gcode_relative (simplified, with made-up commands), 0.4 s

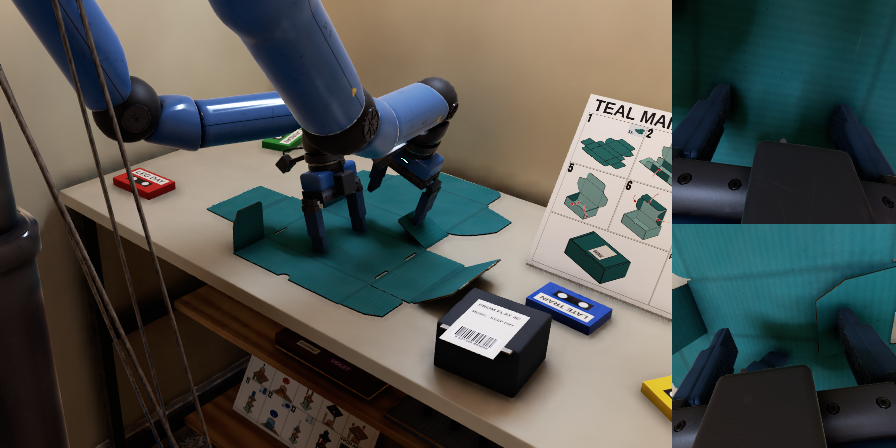R 626 -28 58, 9 34 -94, 5 -94 -34, 94. L 514 9 18, 0 -26 -97, -100 0 0, 93. Base. Camera -430 -801 680, 67 58 -46, 66 -75 2

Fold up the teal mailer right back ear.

T1 G91 G1 X-0.4 Y3.4 Z-16.4 A-0.1 B0.2 C0.0 S94.0
T2 G91 G1 X0.0 Y0.0 Z0.0 A0.0 B0.0 C0.0 S94.0
